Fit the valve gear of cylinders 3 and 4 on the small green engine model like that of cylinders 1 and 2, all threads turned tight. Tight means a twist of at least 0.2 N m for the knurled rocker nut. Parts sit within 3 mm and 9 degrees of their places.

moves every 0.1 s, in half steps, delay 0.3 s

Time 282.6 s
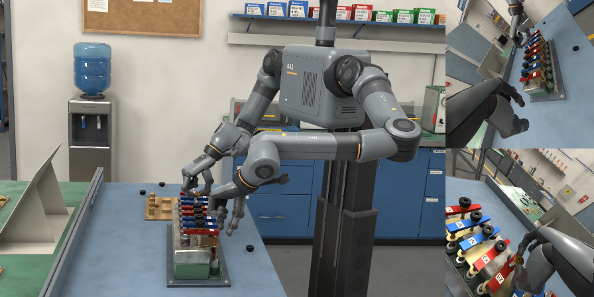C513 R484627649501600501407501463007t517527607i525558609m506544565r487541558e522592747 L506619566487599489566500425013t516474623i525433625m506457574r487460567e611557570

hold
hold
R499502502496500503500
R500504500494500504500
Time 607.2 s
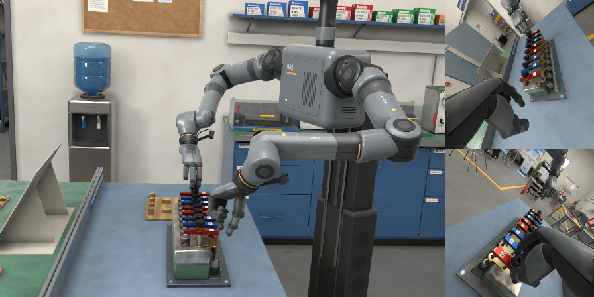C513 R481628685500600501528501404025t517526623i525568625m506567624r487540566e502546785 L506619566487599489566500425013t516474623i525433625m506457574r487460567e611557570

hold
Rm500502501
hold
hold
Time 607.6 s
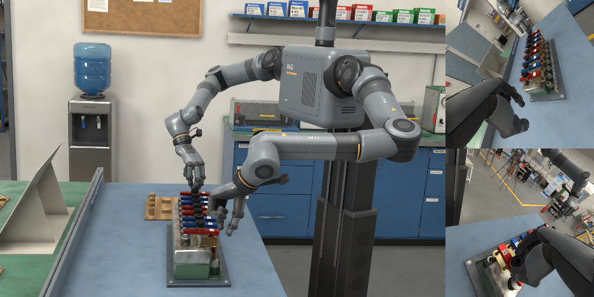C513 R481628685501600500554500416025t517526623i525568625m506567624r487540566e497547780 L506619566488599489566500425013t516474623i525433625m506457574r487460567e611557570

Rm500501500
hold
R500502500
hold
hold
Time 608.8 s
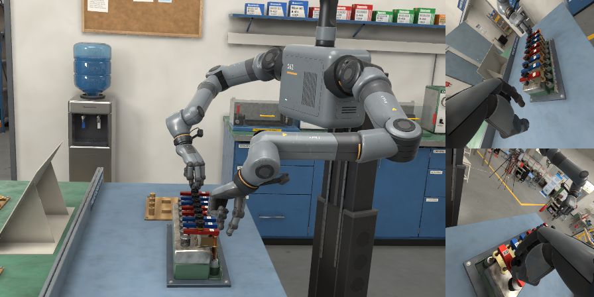C513 R481628685501600500552499414020t516529623i525565625m506565625r487540566e498547780 L506619566487599489566500425013t516474623i525433625m506457574r487460567e611557570

R502500501499588502500
R503502499499590502500i499493498m500494498r500500497
R501502498499594502500r500500497e598604509
R501500498499598502500
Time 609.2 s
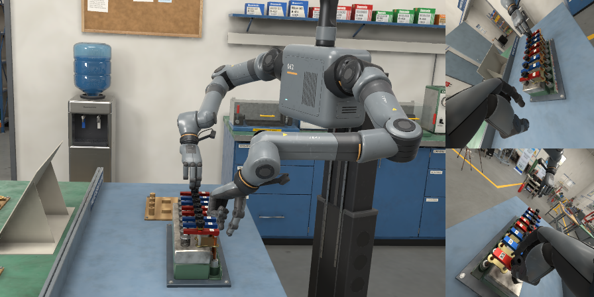C513 R481628685501600501507501400018t517530623i525565625m506564624r487541565e505548787 L506619566487599489566500425013t516474623i525433625m506457574r487460567e611557570

R500500500501598503500r500500497
R500500500501598503500
R500502500502598501500e569590425
R498502499500598500500t501510497r500501498
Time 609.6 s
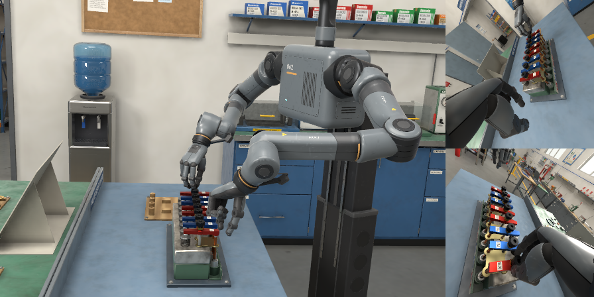C513 R481628684501600500442501419017t517530623i525564624m506563624r487541561e524568788 L506619566487599489566500425013t516474623i525433625m506457574r487460567e611557570

R498500499501598503500
R498500499502598501500e532558391
R498500499502598501500m500496499r500501498
R498500499502596501500
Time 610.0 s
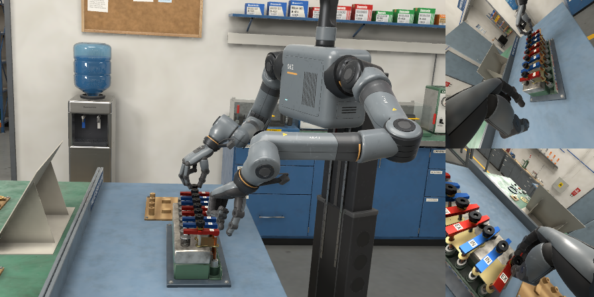C513 R481628684501600500402501478017t517530623i525564624m506563624r487541559e540588773 L506619566487599489566500425013t516474623i525433625m506457574r487460567e611557570

R498500499502594501500e503520392
R500500500502568501500
R500500500500530500500
Ri500495499r500501500
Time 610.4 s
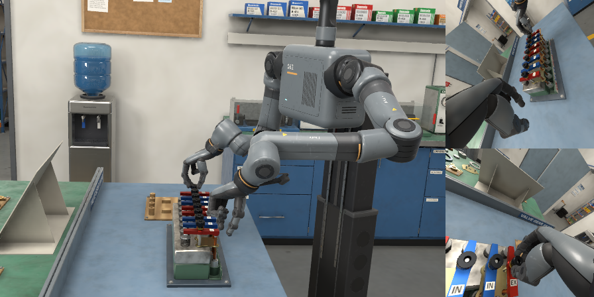C513 R481628684501600500413501549017t516529623i525563624m506563624r487542557e546598749 L506619566487599489566500425013t516474623i525433625m506457574r487460567e611557570

Rt501507499i500497500m500497499
hold
Ri500496499
Rt501505499i500497499m500498499
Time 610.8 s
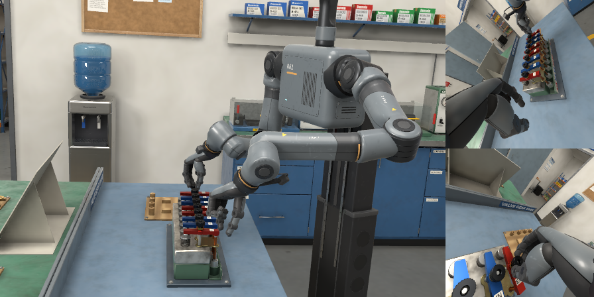C513 R481628684501600500432500573017t516530623i525564624m506563625r486543556e546599739 L506619566487599489566500425013t516474623i525433625m506457574r487460567e611557570

R500502500500498500500t500501500i500499500m500499500
Rt500499500i500501500m500501500
R500500500500496500500t500499500i500502500m500501500
R500502500501482498500t500498500i500502500m500502500
R499502502501448498500t500498500i500503500m500502500e488492563
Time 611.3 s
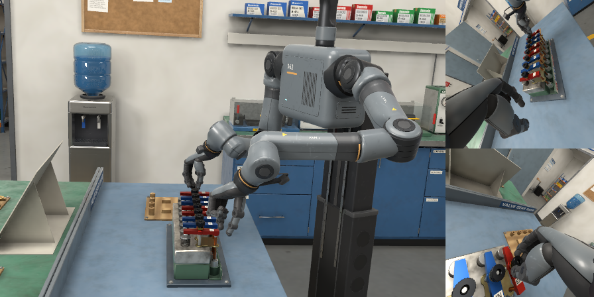C513 R481628684500600500431500572019t516529624i525564625m506564625r486543556e546599740 L506619566487599489566500425013t516474623i525433625m506457574r487460567e611557570

R499500502500418500500i500502500m500502500
R501498503500406500500i500502500m500502500r500499501
R503498504498402499500r500498504e473454616
R503498504498404499500r500498506
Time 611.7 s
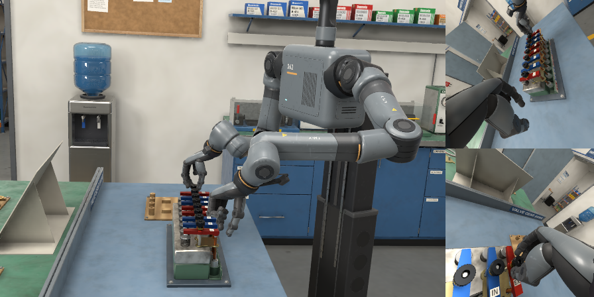C513 R481628684501600501414501551024t516527624i525567625m506566625r486543556e545598746 L506619566487599489566500425013t516474623i525433625m506457574r487460567e611557570

R502498501498402499500r500498506
R500500500498402499500t501500500r500499505e450420596
R500498500498404499500r500500504
R497498501498404499500i500499500r500500503
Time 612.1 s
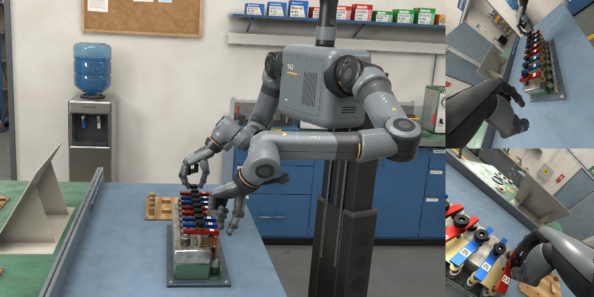C513 R481628685501600501402501482026t516526624i525568625m506568625r487541561e539590770 L506619566487599489566500425013t516474623i525433625m506457574r487460567e611557570

R497498501498404499500r500500502
R497498501498402499500
R497496501496406498500
R495496502498412499500
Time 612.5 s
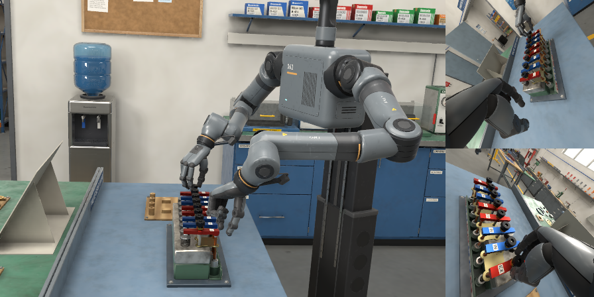C513 R482628685500600502439502421025t517526624i525568625m506568625r487540566e527571787 L506619566487599489566500425013t516474623i525433625m506457574r487460567e611557570

R492498503501416498500
R493498501501414498500
R498496499499412497500
R504496497497438496500m500502500
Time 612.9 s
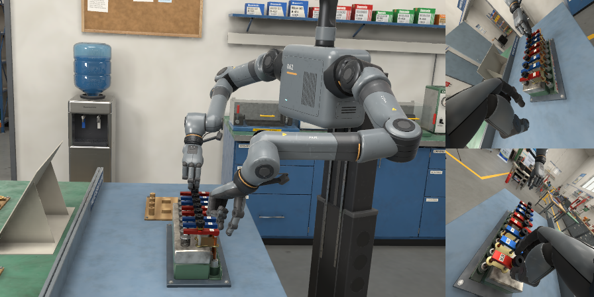C513 R481629685500600501504501400025t517526624i525568625m506568625r487540566e507549788 L506619566487599489566500425013t516474623i525433625m506457574r487460567e611557570

R505496498499472497500i500498499m500504500
R507498499i500498499m500505501
Rm500505501
Rt500502500i500498500m500503501
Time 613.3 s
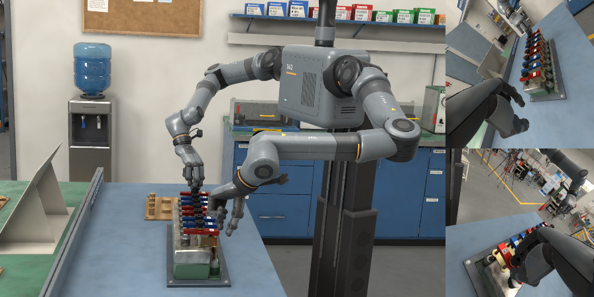C513 R481628685501600500553500415024t517526624i525569625m506564624r487540566e497545780 L506619566488599489566500425013t516474623i525433625m506457574r487460567e611557570

R498502499500502500500t500505500i500496500m500501500
hold
R496502500500506500500t500504500i500495500
R496502500502512501500t500503499i500499500m500499500
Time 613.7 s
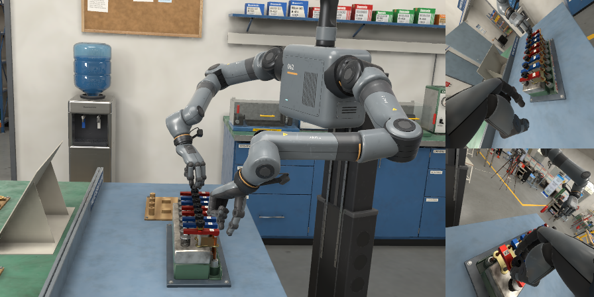C513 R482628685501600500554500416024t517527624i525567625m506568624r487540566e496545779 L506619566487599489566500425013t516474623i525433625m506457574r487460567e611557570

R496502500502540501500t501507498i500498499m500496499r500500498
R497504501502572501500t501511496i500496498m500494498r500500497e538504539
R497504501501584503500t501510497i500495498m500496499e557526547
R498502499499586502500t501510497i499493498r500500497
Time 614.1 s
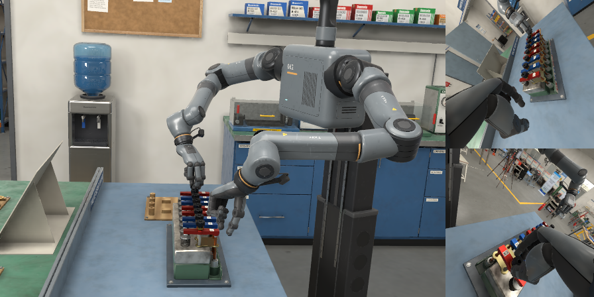C513 R482628685501600501547500411020t517530624i525565625m506568624r487540566e497545780 L506619566487599489566500425013t516474623i525433625m506457574r487460567e611557570

R501502498499588502500t501509498m500497500r500500497
R500502496499592502500
R499502497499596502500r500500497
R498500499499598502500
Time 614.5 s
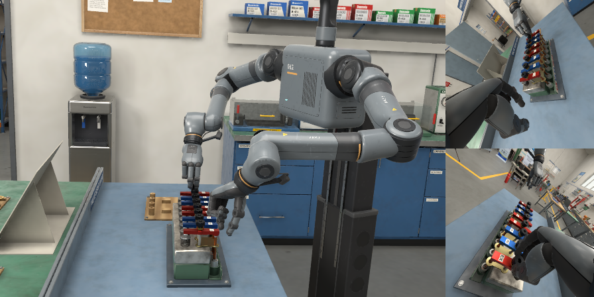C513 R482628685501600501487501401017t517532623i525565624m506565623r487540563e507549788 L506619566487599489566500425013t516474623i525433625m506457574r487460567e611557570

R498502499501598503500
R496502498501598503500t503510497m500497499r500501498
R496502500502598501500
R497502501502598501500
